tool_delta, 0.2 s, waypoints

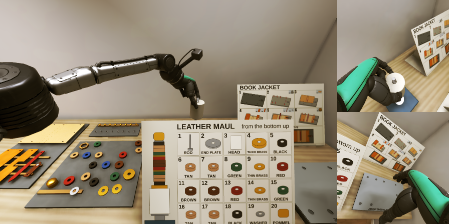R 446 212 190, 0 100 0, 33 1 95, 96, tips 15 -12 123, 21 106 124, 4 106 125, -13 107 122, -28 104 102. L 116 229 483, 44 88 -17, -36 0 -93, 32, tips 15 -15 124, 15 -78 125, 6 -45 63, -10 -43 56, -22 -42 51. Base. Camera 463, 0 49 87, 100 1 0

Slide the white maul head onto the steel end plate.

R500499500 L478501541500500500485t502479497i502521496m500500500r500500500l500500500 B500500500
